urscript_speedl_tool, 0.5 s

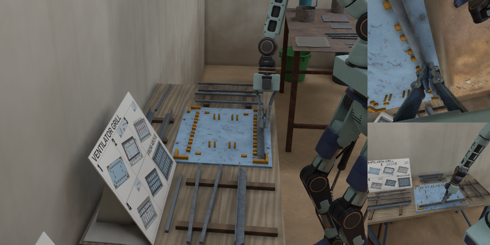R 288 812 1619, -5 94 -34, 99 0 -14, 3. Base. Camera 860, -1 45 90, 100 2 0

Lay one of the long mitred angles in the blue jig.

speedl(in_tool([0.001, 0.000, 0.021, -0.01, -0.03, 0.00]), a=5)
rq_move(255)
set_base([0.000, 0.000, 0.000])
